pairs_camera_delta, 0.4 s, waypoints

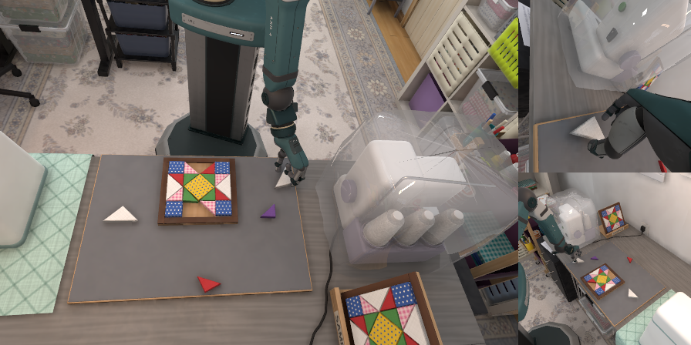R 76 10 894, -26 61 75, 65 68 -33, 27, tips 15 17 124, 15 76 125, 7 43 74. Base. Camera 782, 14 -54 -83

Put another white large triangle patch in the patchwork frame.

position x=-1 y=+2 z=-1 rotation rx=-0.6 ry=-1.9 rz=-0.9 grip=+1 thumb thumb_x=+0 thumb_y=+0 thumb_z=+0 index index_x=+0 index_y=+0 index_z=+0 middle middle_x=+0 middle_y=+0 middle_z=+0 | base forward=+0 left=+0 turn_left=+0.0
